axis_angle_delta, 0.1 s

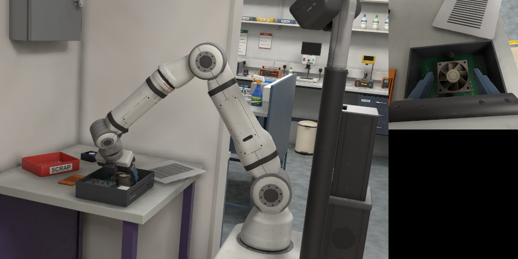R 552 -64 46, 1 -66 -75, -100 -1 -1, 78. Camera -110 1328 544, 29 -93 -21, -95 -31 8

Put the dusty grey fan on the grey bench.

position: 0.0 0.0 0.0; rotation: 0.00 0.04 1.00 0.5; gripper: 3.8
